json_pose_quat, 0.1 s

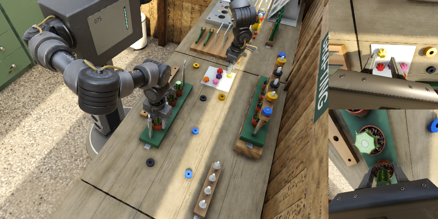R 448 -108 52, 0 0 -100, 99 11 0, 51. L 541 383 61, 0 0 -100, 2 -100 0, 39. Camera 818 -540 847, -38 49 -78, 79 61 0
{"right": {"position": [0.448, -0.108, 0.052], "rotation": [0.002, -0.666, -0.746, 0.000], "gripper": 0.051}, "left": {"position": [0.541, 0.383, 0.061], "rotation": [0.002, 1.000, 0.011, -0.001], "gripper": 0.039}}

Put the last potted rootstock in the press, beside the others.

{"right": {"position": [0.448, -0.108, 0.051], "rotation": [0.003, -0.665, -0.746, 0.000], "gripper": 0.048}, "left": {"position": [0.542, 0.383, 0.057]}}
